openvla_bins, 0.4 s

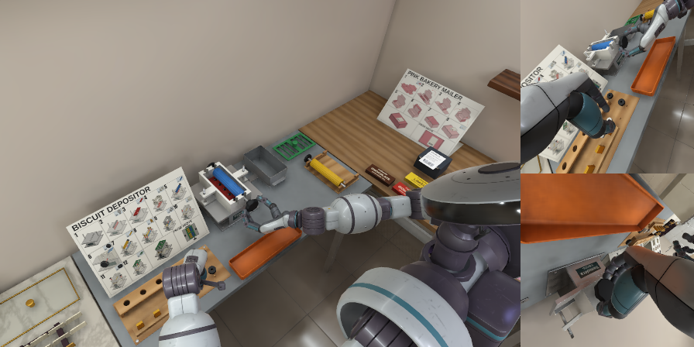R -27 131 1368, -65 -58 49, -68 73 -3, 54, tips 21 19 153, 35 93 155, 9 93 155. L -192 337 1127, -4 68 73, 6 73 -68, 11, tips 21 -36 153, 23 -80 155, 9 -54 93. Base. Camera 2052, 4 -68 -73

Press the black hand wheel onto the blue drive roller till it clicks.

129 129 127 128 128 128 136 128 127 128 127 131 128 128 132 128 128 128 128 128 128 128 24 128 128 128 128 128 128 128 128 128 128 128 128
